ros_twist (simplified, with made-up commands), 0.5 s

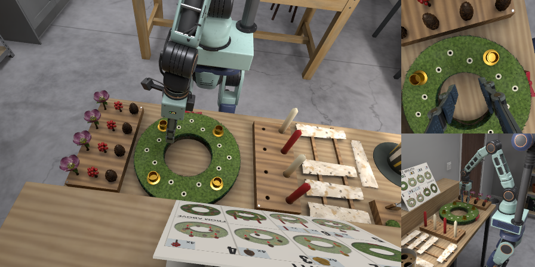R 444 -88 99, 1 -10 -100, -100 -3 -1, 46. Base. Camera 853 7 716, -56 0 -83, -11 99 7

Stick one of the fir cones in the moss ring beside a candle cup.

twist: {linear: {x: -0.135, y: -0.180, z: 0.003}, angular: {x: -0.12, y: 0.00, z: -0.03}}
gripper: {position: 0.046}
cmd_vel: {linear: {x: 0.000, y: 0.000}, angular: {z: 0.000}}
